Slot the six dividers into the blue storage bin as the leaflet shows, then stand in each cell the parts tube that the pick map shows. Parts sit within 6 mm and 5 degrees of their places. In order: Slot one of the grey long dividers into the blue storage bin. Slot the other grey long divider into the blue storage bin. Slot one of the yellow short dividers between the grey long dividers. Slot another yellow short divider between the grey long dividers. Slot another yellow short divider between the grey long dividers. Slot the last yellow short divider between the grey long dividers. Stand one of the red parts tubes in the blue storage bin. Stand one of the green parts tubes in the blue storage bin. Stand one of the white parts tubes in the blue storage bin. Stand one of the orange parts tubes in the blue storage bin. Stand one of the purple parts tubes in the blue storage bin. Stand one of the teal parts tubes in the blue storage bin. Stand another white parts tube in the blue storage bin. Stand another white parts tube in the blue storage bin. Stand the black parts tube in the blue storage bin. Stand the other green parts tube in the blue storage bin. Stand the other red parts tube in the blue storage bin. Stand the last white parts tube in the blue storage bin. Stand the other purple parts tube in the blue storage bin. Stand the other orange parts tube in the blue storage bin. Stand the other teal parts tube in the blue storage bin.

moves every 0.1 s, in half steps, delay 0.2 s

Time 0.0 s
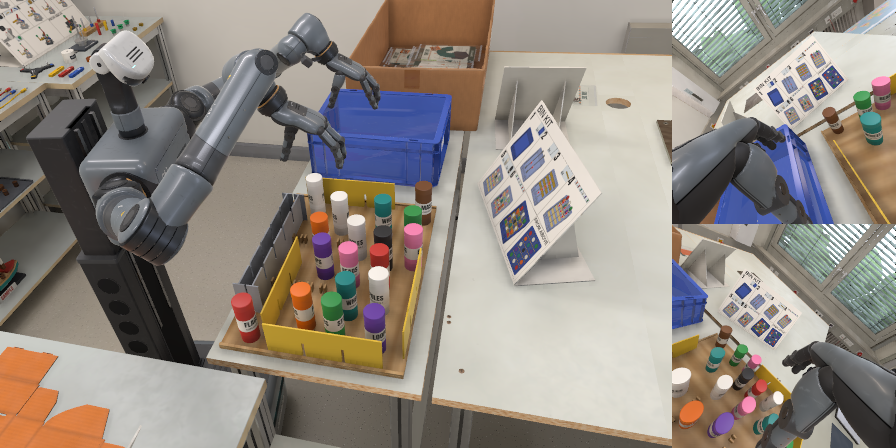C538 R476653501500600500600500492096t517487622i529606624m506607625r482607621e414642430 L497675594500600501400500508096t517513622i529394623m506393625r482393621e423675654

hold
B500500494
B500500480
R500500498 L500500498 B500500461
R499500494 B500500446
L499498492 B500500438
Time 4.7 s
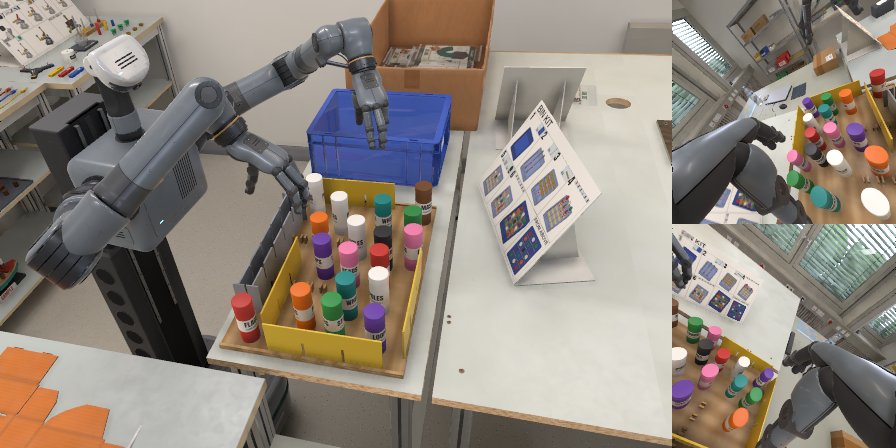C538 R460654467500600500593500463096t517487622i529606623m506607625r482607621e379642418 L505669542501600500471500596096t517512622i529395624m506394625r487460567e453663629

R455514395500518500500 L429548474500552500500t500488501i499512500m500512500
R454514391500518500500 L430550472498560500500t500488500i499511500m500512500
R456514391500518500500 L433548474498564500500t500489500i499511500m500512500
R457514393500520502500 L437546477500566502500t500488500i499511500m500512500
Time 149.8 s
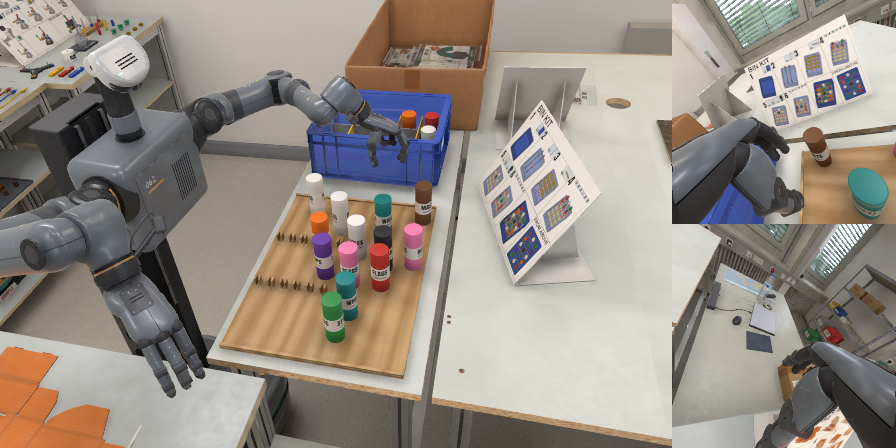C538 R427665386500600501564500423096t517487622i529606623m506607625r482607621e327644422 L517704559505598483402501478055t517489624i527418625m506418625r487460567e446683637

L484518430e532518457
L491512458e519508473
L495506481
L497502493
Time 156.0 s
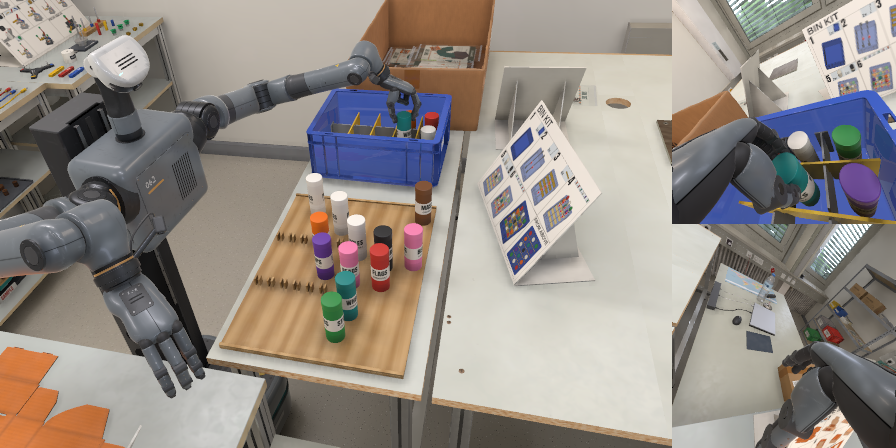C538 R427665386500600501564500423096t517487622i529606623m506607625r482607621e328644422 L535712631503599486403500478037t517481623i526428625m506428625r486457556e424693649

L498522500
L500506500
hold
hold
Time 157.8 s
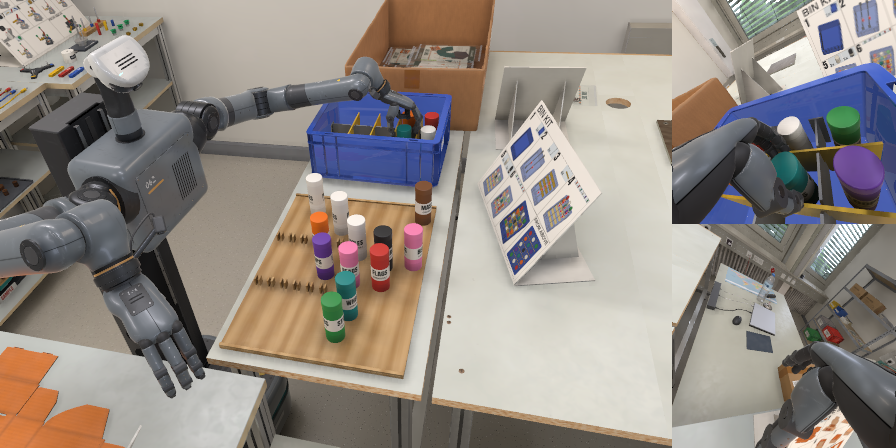C538 R427665386500600501564500423096t517487622i529606623m506607625r482607621e328644422 L535718631504599486403500478054t517489624i527418625m506418625r487460566e424695649

L487400482502514500500e515454505
L472410453506532501500e507462505
L458436426508550501500e501476504
L453466417508562499500
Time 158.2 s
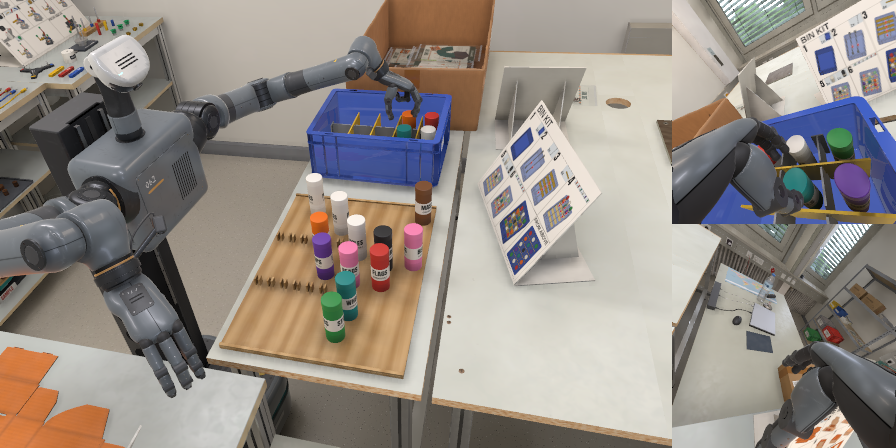C538 R427665386500600501564500423096t517487622i529606623m506607625r482607621e327643422 L531699626502599488401501490054t517488624i527418625m506418625r487460566e426688650

L453490417508564499500
L451508417508564499500
L451514417509564497500
L451518417509566495500
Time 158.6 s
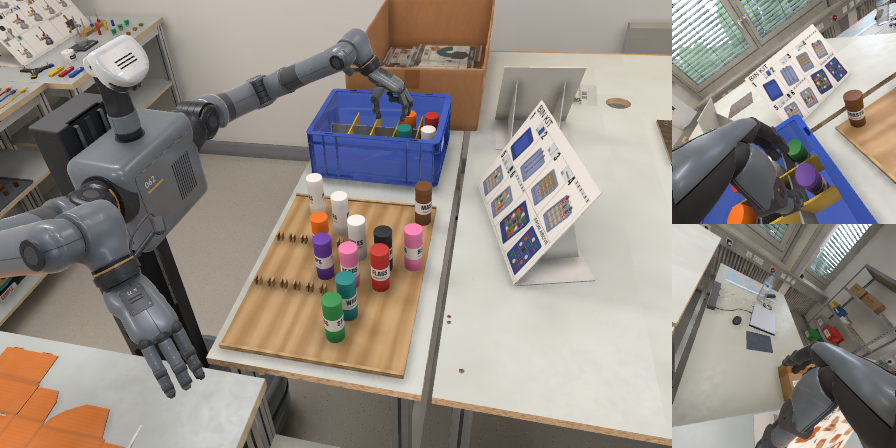C538 R427665386500600501564500423096t517487622i529606623m506607625r482607621e327643422 L522695611498600494405500530054t517488624i527418625m506418625r487460566e426687650

L451520417507564495500
L451520417507564495500
L451518419505564495500
L451520417503566492500
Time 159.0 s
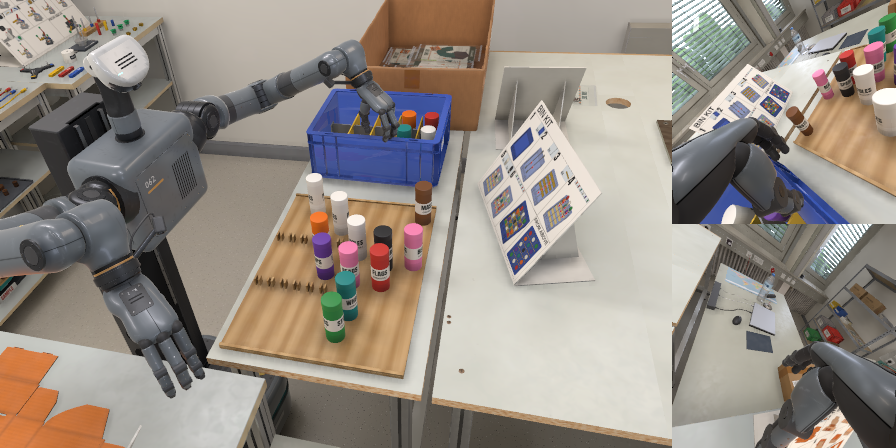C538 R427665386500600501564500423096t517487622i529606623m506607625r482607621e327643422 L511699593501600502429499571054t517488624i527418625m506418625r487460566e426691649

L451518417503564492500
L451518419503564492500e523504486
L449520418501564492500
L447520416499564492500
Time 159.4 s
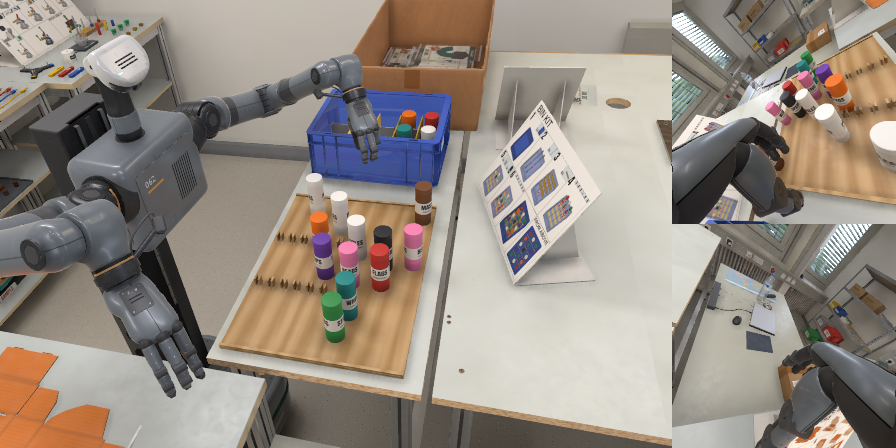C538 R427665386500600501564500423096t517487622i529606623m506607625r482607621e327643422 L501703576508600504471499596054t517488624i527418625m506418625r487460566e430693646

L448520414497562491500
L451518419497552493500
L457516430499540496500
L472510453499524496500
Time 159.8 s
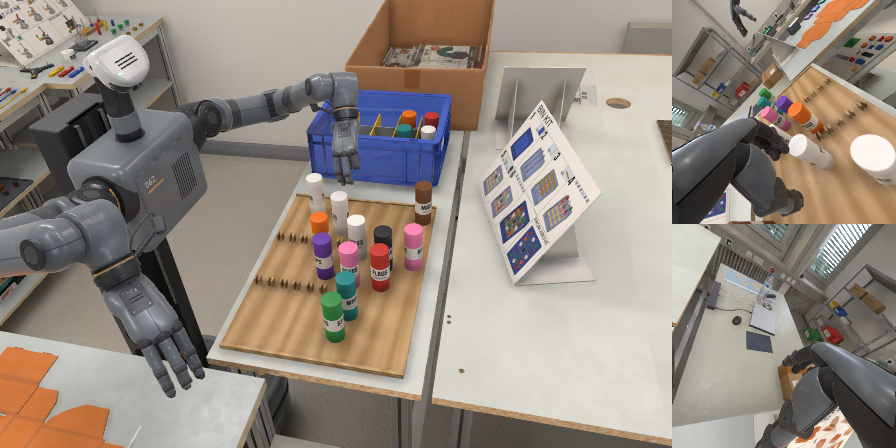C538 R427665386500600501564500423096t517487622i529606623m506607625r482607621e327644422 L490707557515599499517499598054t517488624i527418625m506418625r487460566e436695641

L482506473498512498500
L490504488
hold
L500500500
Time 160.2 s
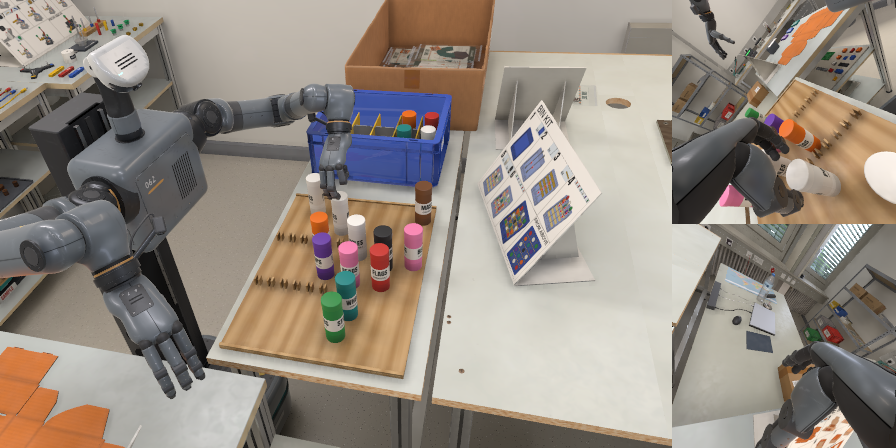C538 R427665386500600501564500423096t517487622i529606623m506607625r482607621e327644422 L484709548517598496533498594054t517488624i527418625m506418625r487460566e441698637

L500500498
L500500498500502500500
L500500500
hold
L500502502
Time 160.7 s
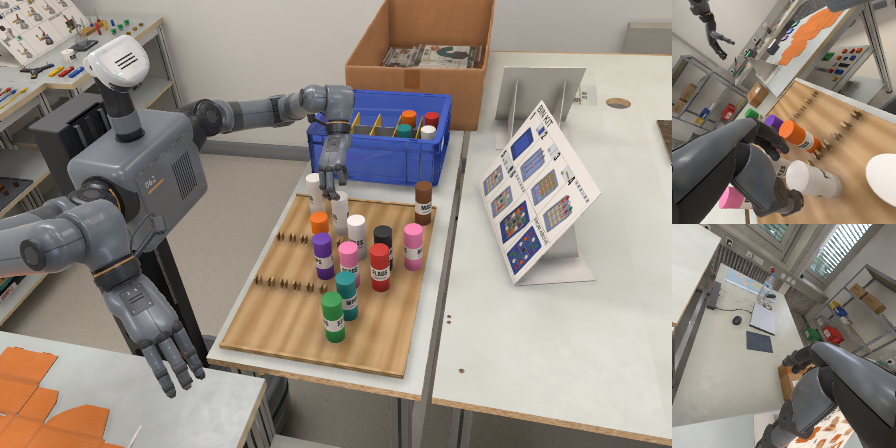C538 R427665386500600501564500423096t517487622i529606623m506607625r482607621e327644422 L484709548517599495534499594054t517488624i527418625m506418625r487460566e441698636

L500518500
L502536500
L502544500
L502538500
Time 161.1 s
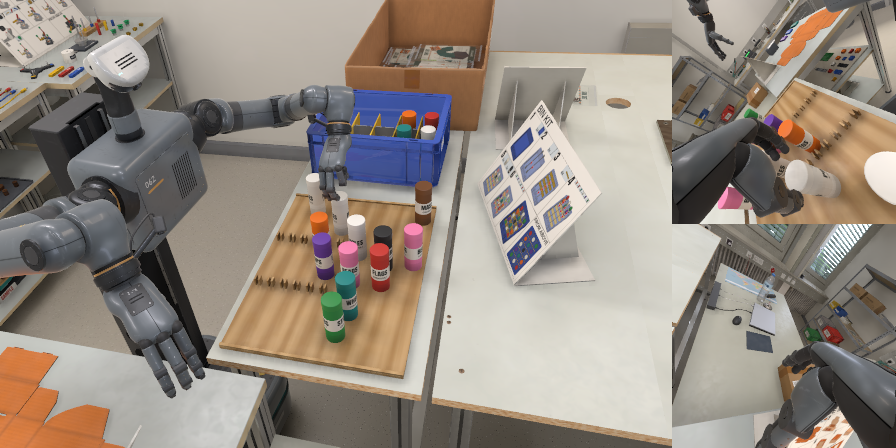C538 R427665386500600501564500423096t517487622i529606623m506607625r482607621e327644422 L484711548517598495534499594054t517488624i527418625m506418625r487460566e440698637

L500522500
hold
hold
hold
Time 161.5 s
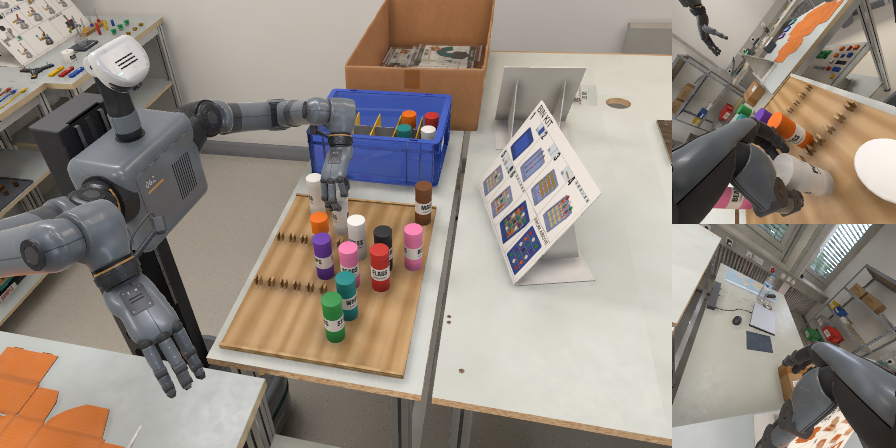C538 R427665386500600501564500423096t517487622i529606623m506607625r482607621e327644422 L484718548517599495534499594054t517488624i527418625m506418625r487460566e438701637

Lt500495500i500505500m500505500
hold
Lt500495500i500505500m500505500
Lt500496500i500505500m500505500
Lt500496500i500505500m500505500
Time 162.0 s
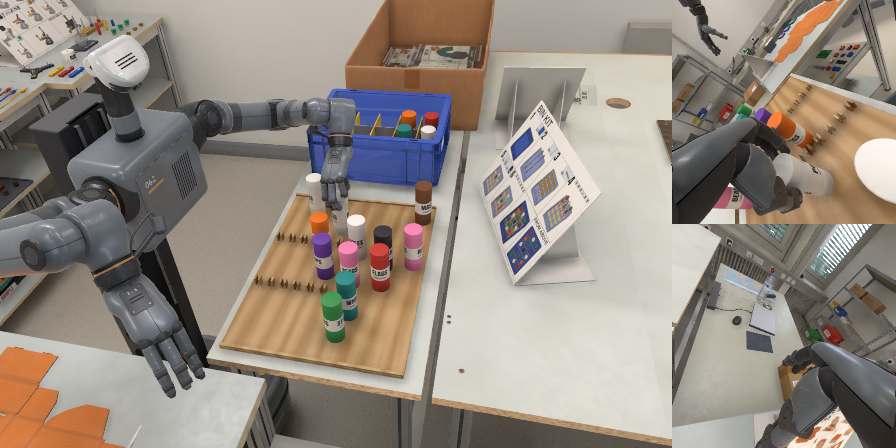C538 R427665386500600501564500423096t517487622i529606623m506607625r482607621e327644422 L484718548517599495534499594046t517484624i526422625m506422625r487460566e438701637

Lt500496500i500505500m500505500
Lt500501500i500499500m500505500
Lt500497500i500502500m500501500
Lt501489498i500505499m500504498r500500498
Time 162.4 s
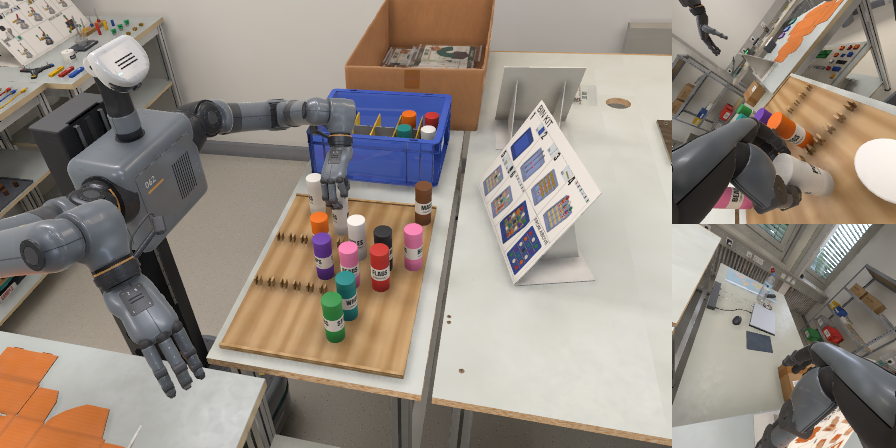C538 R427665386500600501564500423096t517487622i529606623m506607625r482607621e327644422 L484718548517598495534499594040t517483624i526426625m506428625r487460566e438701637

Lt501484497i499508499m500505498r500500497
L500488500m500506498r500500497
L500464500i499508498m500507498r500500497
L500434502r500500497
L499406504r500500497
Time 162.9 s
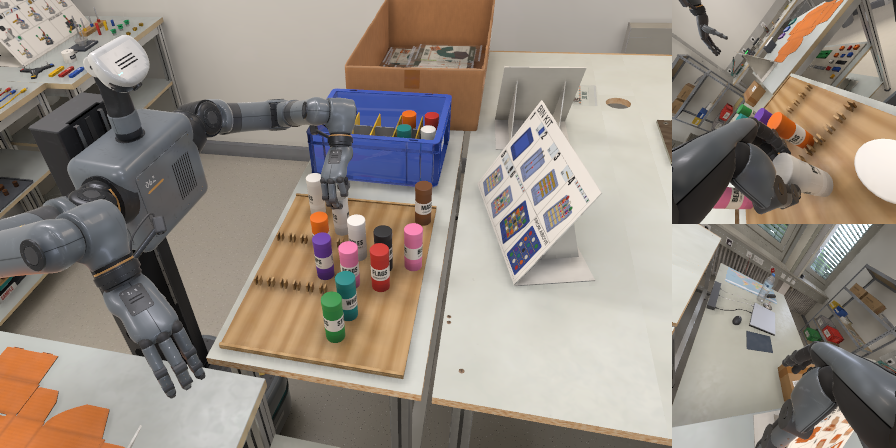C538 R427665386500600501564500423096t517487622i529606623m506607625r482607621e327644422 L484717548516599495534499594037t517481623i526426625m506427624r487460564e438701637

L505392517498496500500
L512390539498490502500t501484497i499508499m500508498r500500497
L519402564500484502500t501482497i499509499
L528418584500480500500t502480496i499510498m500509497r500499498
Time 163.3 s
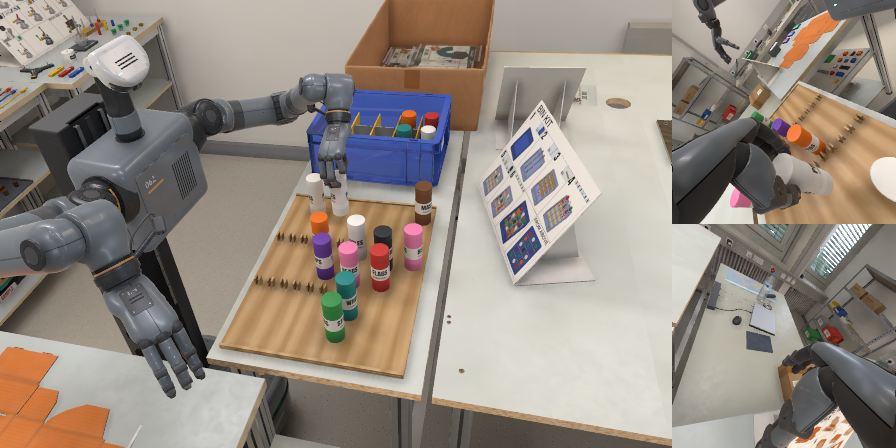C538 R427665386500600501564500423096t517487622i529606623m506607625r482607621e327644422 L485696550517598495532499595037t517481623i526427624m506428624r487460560e444692636

L534438597500478500500
L537454606500476502500m500510497r500499499
L538466612502474502500i499510498r500499499
L539476614502472500500e464476530
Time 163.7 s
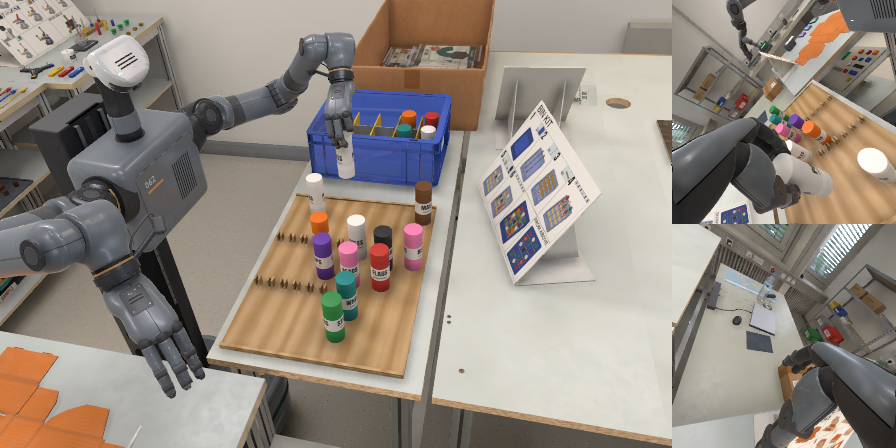C538 R427665386500600501564500423096t517487622i529606623m506607625r482607621e327644422 L492680569517598497517500599036t517480623i526427625m506428624r487459558e440686641

L541484615502472500500e460466534
L541490617502472500500e467476525
L541494617502472500500
L543498617502472500500e477482514
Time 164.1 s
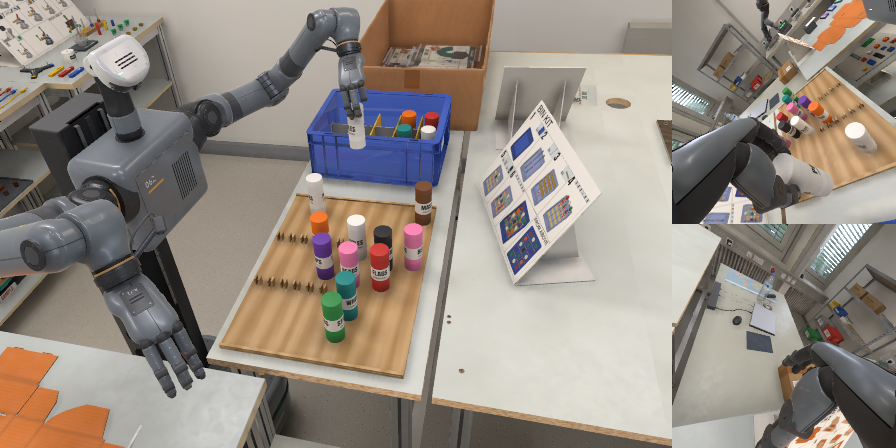C538 R427665386500600501564501423096t517487622i529606623m506607625r482607621e328644422 L501675594516599501496500600036t517480624i526427625m506428624r487458557e433681647

L543504617502472500500e473468518
L541506617504472501500
L541510617504472501500
L543516615502472500500
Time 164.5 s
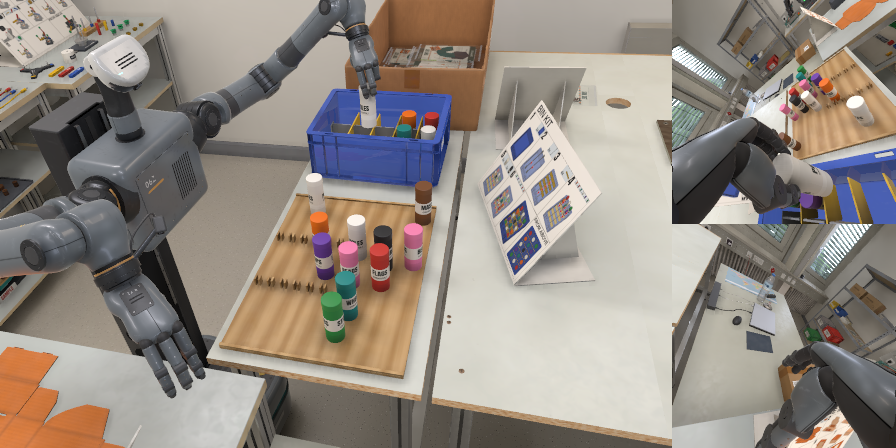C538 R427665386500600501564500423096t517487622i529606623m506607625r482607621e327643422 L510674619515599504476500597036t517480624i526427625m506428624r487458557e429676650

L543530613502472498500
L540542610504474499500
Re500500500 L534554597504478501500e507492497
L524564571502486500500e504500499
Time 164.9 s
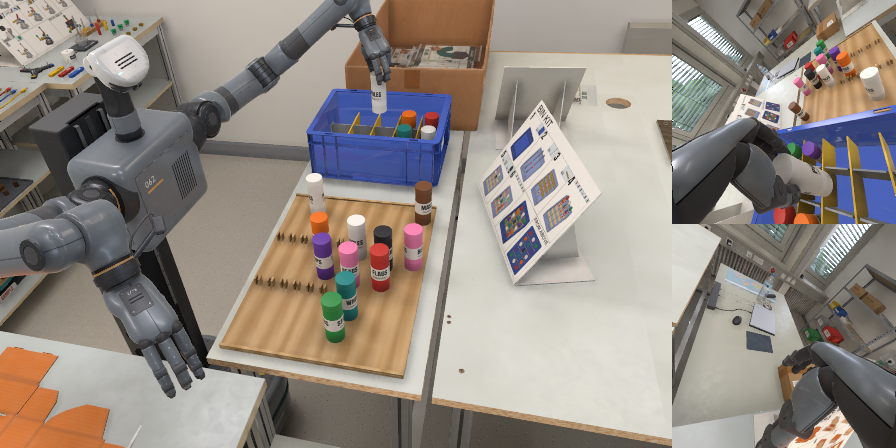C538 R427665386500600501564500423096t517487622i529606623m506607625r482607621e327643422 L519678643514599508457499590036t517480624i526427625m506428624r487458557e430673649

L515560543502492498500e498516500
L509546520
L503526507
L500512500
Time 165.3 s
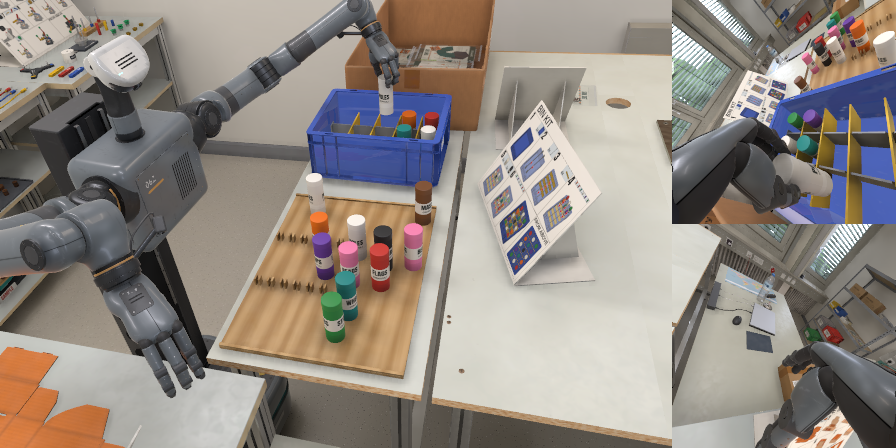C538 R427665386500600501564500423096t517487622i529606623m506607625r482607621e328644422 L523690657513599509449499586036t517480624i526427625m506428624r487458557e431675649

L500506500502498500500
hold
hold
hold
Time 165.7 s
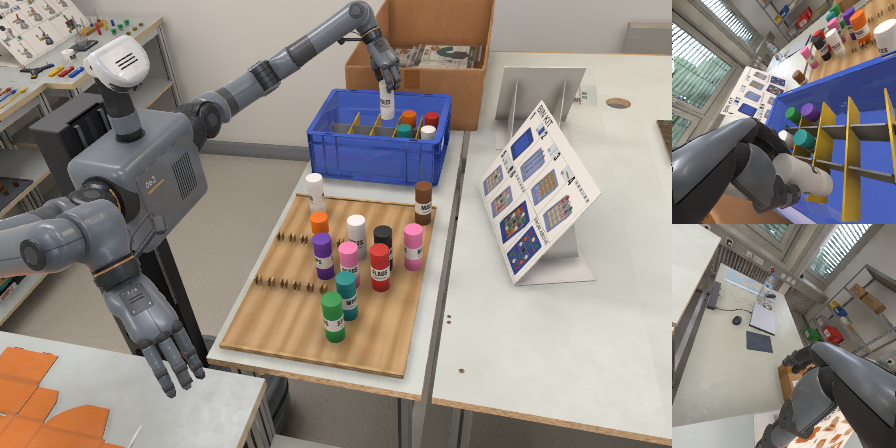C538 R427665386500600501564500423096t517487622i529606623m506607625r482607621e328644422 L523693657513599510448498585036t517480624i526427625m506428624r487458557e430676649

L500522502
L501544504
L501564504500500502500
L502572502
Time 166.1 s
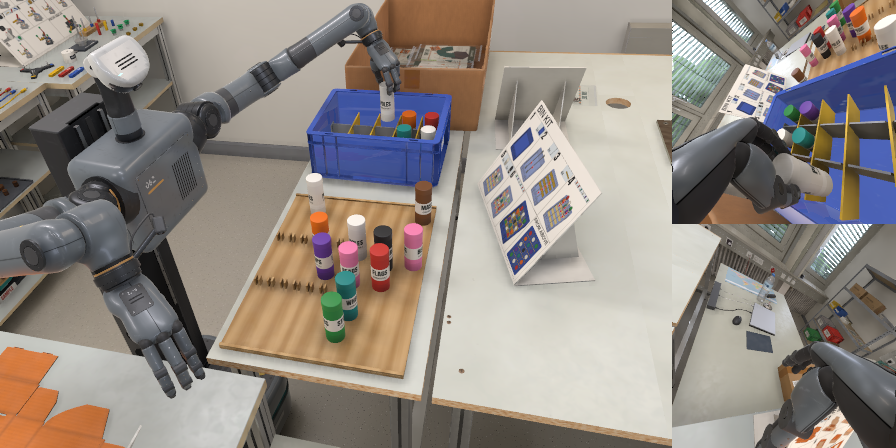C538 R427665386500600501564500423096t517487622i529606623m506607625r482607621e328644422 L524698658513599511448497585036t517480624i526427625m506428624r487458557e430679649

L500576500
L500572500
L498560500
L498544500
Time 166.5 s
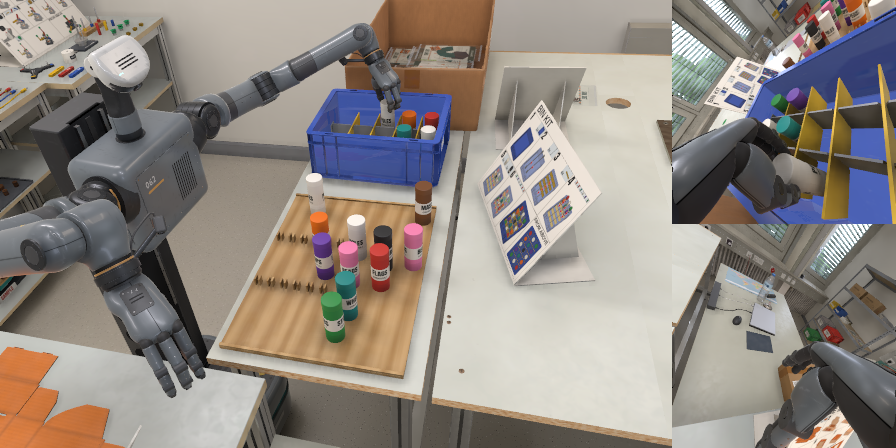C538 R427665386500600501564500423096t517487622i529606623m506607625r482607621e328644422 L524714658512599510448497585036t517480624i526427625m506428624r487458557e427686649

L500522500
hold
hold
L500506500
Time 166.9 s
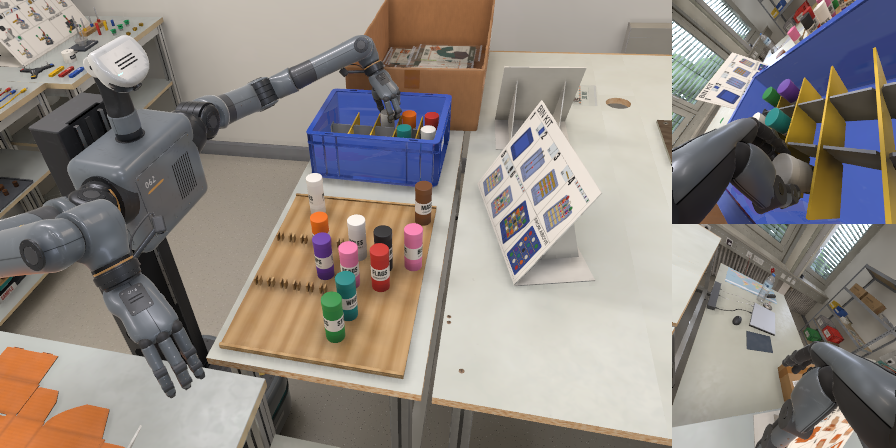C538 R426665386500600501564500423096t517487622i529606623m506607625r482607621e328644422 L524719658513599510448498585036t517481624i526427624m506428624r487458557e427689649

Lt502485497i499508498m500507498r500499500
Lt501495500i500503500m500502500
Lt500501500i500499500m500499500r500501500
Lt500501500i500498500r500501500
Lt500501500i500498500m500498500
Lt500501500i500498500m500498500
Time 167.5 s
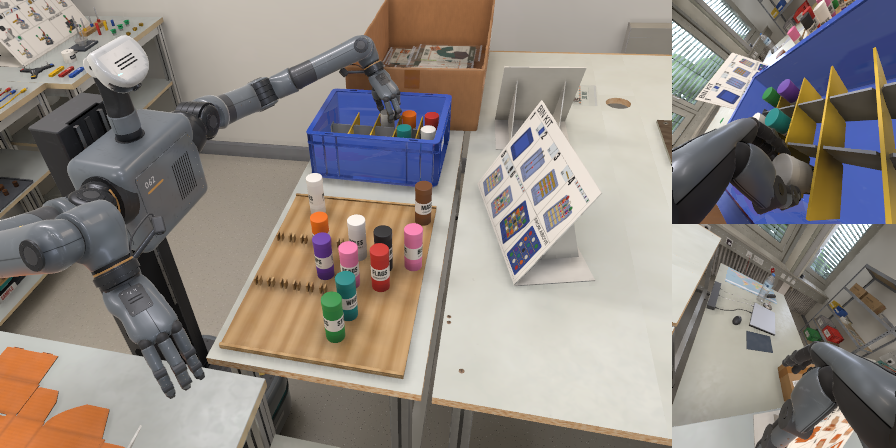C538 R426665386500600501564500423096t517487622i529606623m506607625r482607621e327644422 L524719658513599510448498585040t516483624i526426625m506427624r487458557e427689649

Lt500505500i500495500m500493500r500500502
Lt501506500i501493500m500492500r500501505
Lr500502506
Lt500502500r500501506
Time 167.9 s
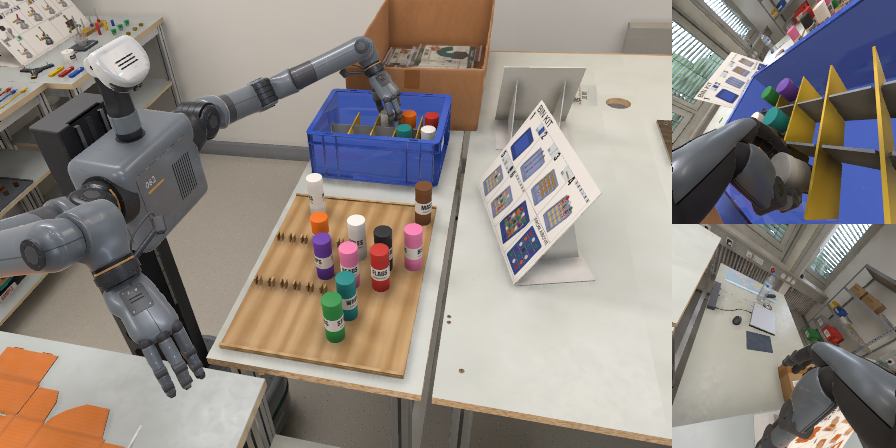C538 R427665386500600501564500423096t517487622i529606623m506607625r482607621e328644422 L524720658512599510448497585047t516486624i526422625m506422624r487458558e427689649

L500496500r500500505
L500476500
L498450498e503472505
L498422486r500500501
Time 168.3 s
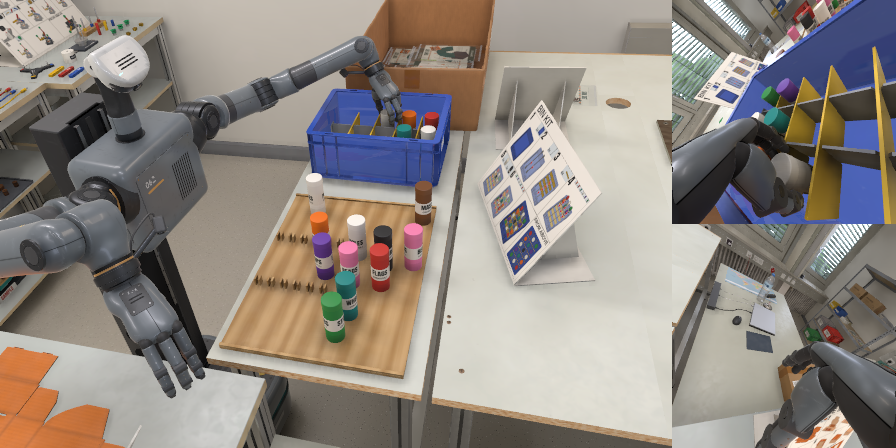C538 R427665386500600501564500423096t517487622i529606623m506607625r482607621e328644422 L524718658512599510448497585055t517489624i527418625m506418624r487460566e427689649

L496408465500496502500
L494420428497490504500
L492444393497486506500
L489468374496482510500
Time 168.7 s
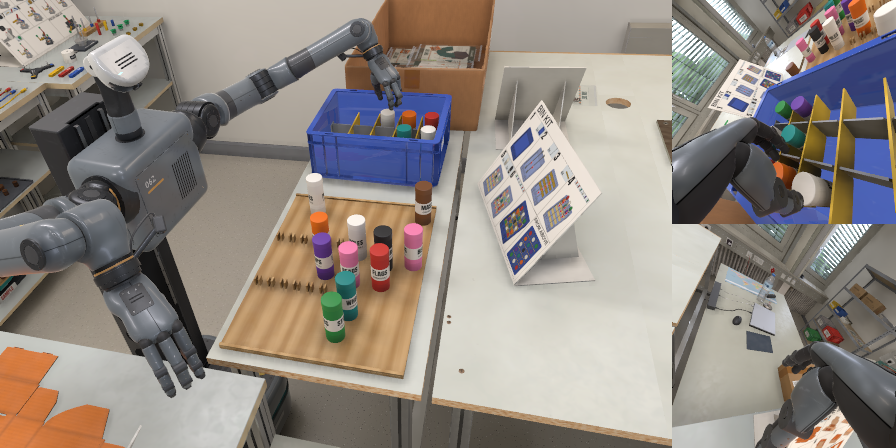C538 R427665386500600501564500423096t517487622i529606623m506607625r482607621e327643422 L523701650511599510445497584055t516489624i527418625m506418624r487460567e426682651

L488482370496478510500
L487496372494476509500e495496503
L486502370492476509500
L484506369492476509500
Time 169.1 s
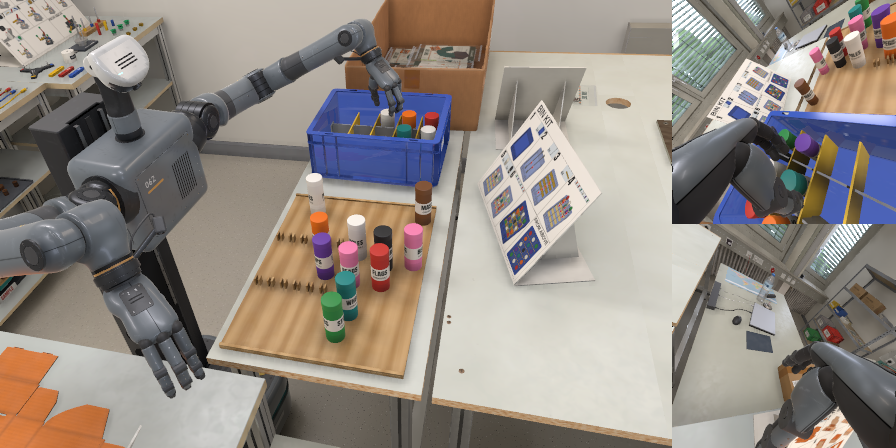C538 R427665386500600501564500423096t517487622i529606623m506607625r482607621e327644422 L520696622503600509433495574055t516489624i527418625m506418624r487460567e425682651

L482508369492474509500
L482512371492474509500
L479516373492476509500
L475516372493476507500
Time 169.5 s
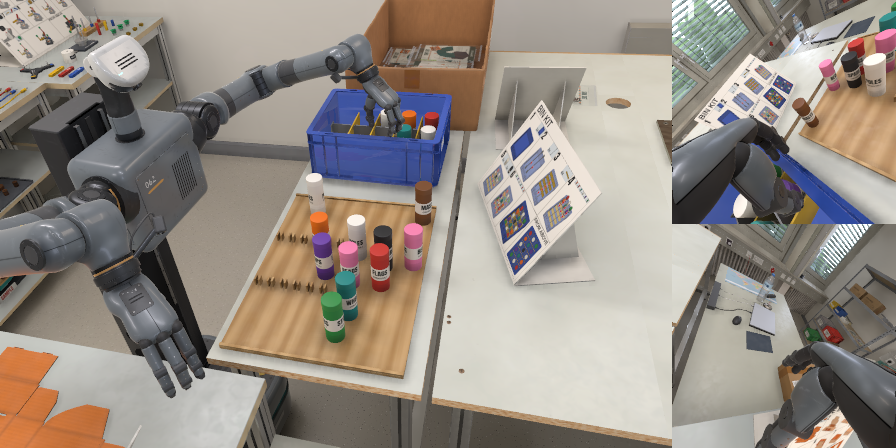C538 R427665386500600501564500423096t517487622i529606623m506607625r482607621e327644422 L515698593495600505420493560055t516489624i527418625m506418624r487460567e428679650

L473516372491476507500
L471516373491476507500
L469518373491476507500
L469518375491476505500
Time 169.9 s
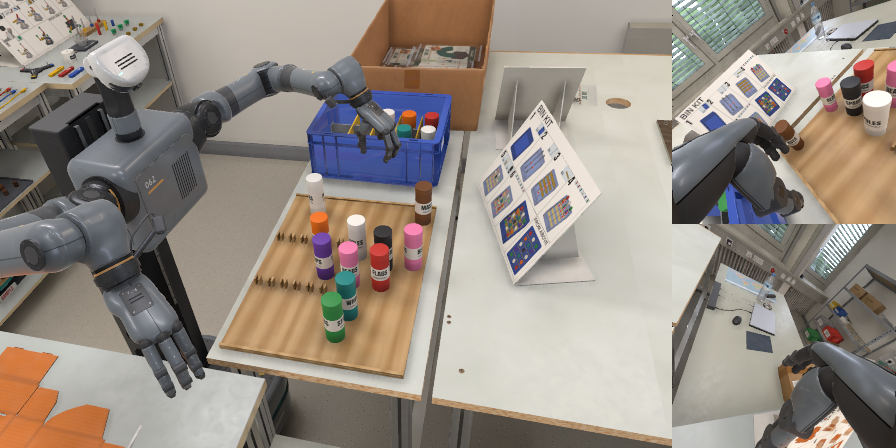C538 R427665386500600501564500423096t517487622i529606623m506607625r482607621e327644422 L508702565489599498411491545055t516489624i527418625m506418624r487460567e437677645

L465518374491476505500
L464518378491480505500
L463516384493484503500
L470514405493488503500
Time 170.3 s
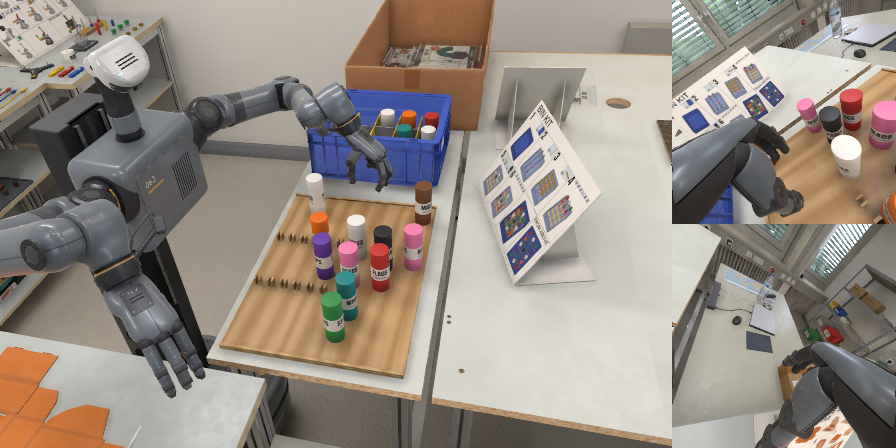C538 R427665386500600501564500423096t517487622i529606623m506607625r482607621e327644422 L501705538487599490405490530055t516489624i527418625m506418624r487460567e451685631

L477510431496492501500
L486506461
L494502485498498500500
L499500496
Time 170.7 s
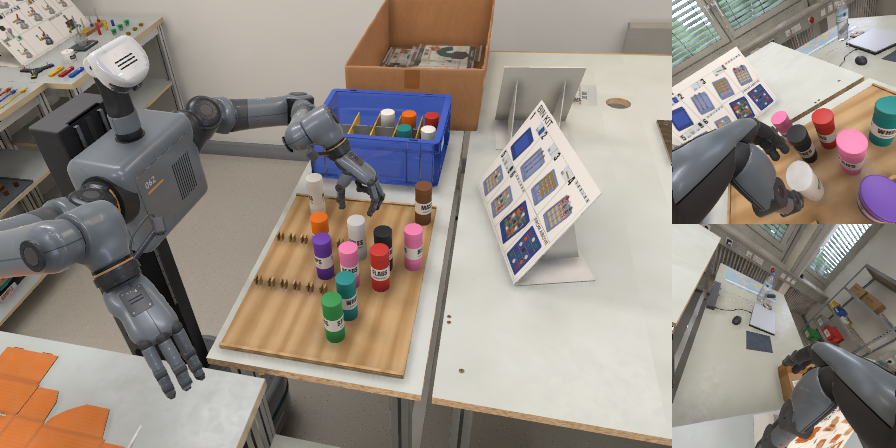C538 R427665386500600501564500423096t517487622i529606623m506607625r482607621e327644422 L495708522486598486403490524055t516489624i527418625m506418624r487460567e458689619

hold
hold
hold
L500514502
L500528502
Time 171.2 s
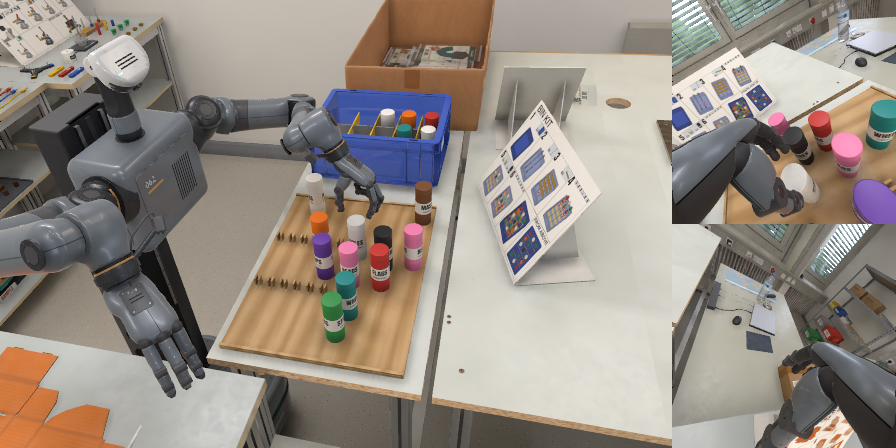C538 R427665386500600501564500423096t517487622i529606623m506607625r482607621e327644422 L495708521486598485403490523055t516489624i527418625m506418624r487460567e458689618

L500536502
L500536500
L500534500
L500530502
